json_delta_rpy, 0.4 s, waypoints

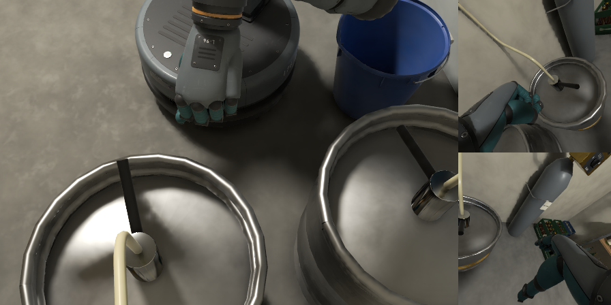R 517 -28 707, 0 0 -100, 100 0 0, 96, tips 15 -12 123, 21 106 124, 4 106 125, -13 107 122, -28 104 102. L 471 294 620, -1 0 -100, -93 -36 1, 0, tips 35 -65 102, 20 -42 64, 5 -40 64, -10 -38 59, -22 -37 54. Camera 741 519 1162, -40 -26 -88, -54 84 0

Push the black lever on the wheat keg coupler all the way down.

{"right": {"position": {"x": -0.1, "y": 0.0, "z": 0.0}, "rotation": {"roll": 0.1, "pitch": 0.0, "yaw": 0.0}}, "left": {"position": {"x": 78.6, "y": -75.5, "z": -66.8}, "rotation": {"roll": 0.4, "pitch": -0.4, "yaw": 19.3}, "thumb": {"thumb_x": 0.4, "thumb_y": -0.2, "thumb_z": 0.4}, "index": {"index_x": 0.1, "index_y": 0.4, "index_z": 0.0}, "middle": {"middle_x": 0.0, "middle_y": 0.0, "middle_z": -0.1}, "ring": {"ring_x": -0.1, "ring_y": -0.1, "ring_z": 0.0}, "little": {"little_x": 0.3, "little_y": 0.0, "little_z": -0.2}}}
